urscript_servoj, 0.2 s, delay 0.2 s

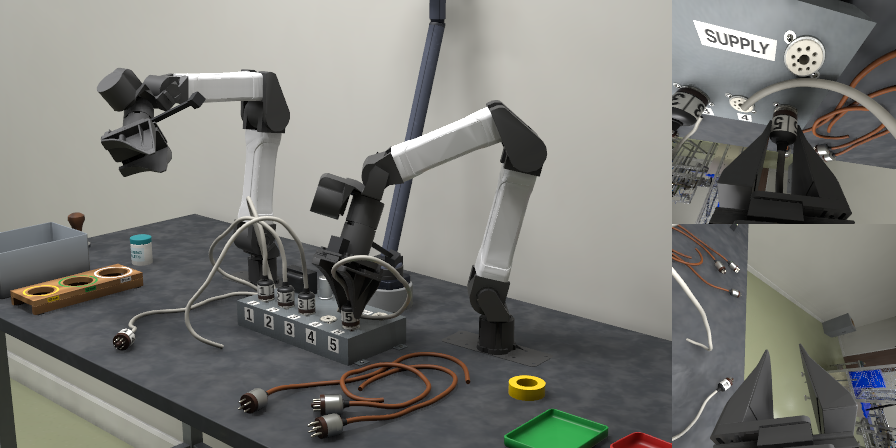R joints -7 -9 96 41 40 82, 413 -186 342, 60 69 -40, 54 2 84, 39. L joints 51 -13 126 49 109 44, 244 118 81, 45 -2 -89, 6 100 0, 31. Camera 1539 1267 692, -71 -65 -25, -67 74 -2
servoj([-0.1260, -0.1568, 1.6692, 0.7222, 0.7067, 1.4362]) # right
rq_move(124) # right
servoj([0.8876, -0.2322, 2.1988, 0.8499, 1.9102, 0.7756]) # left
rq_move(150) # left

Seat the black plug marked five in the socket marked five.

rq_move(123) # right
servoj([0.8806, -0.2441, 2.2242, 0.8224, 1.8994, 0.7706]) # left
rq_move(184) # left
